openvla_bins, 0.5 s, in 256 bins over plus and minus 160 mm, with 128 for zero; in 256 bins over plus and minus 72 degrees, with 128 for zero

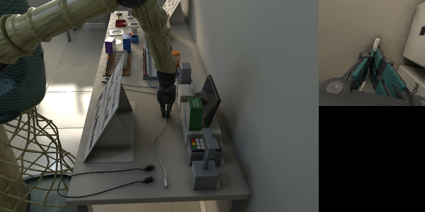R 31 27 1406, 0 72 69, 100 3 -3, 7. Base. Camera 853, 1 -82 -58

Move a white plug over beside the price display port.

125 117 100 128 142 138 0 128 128 128
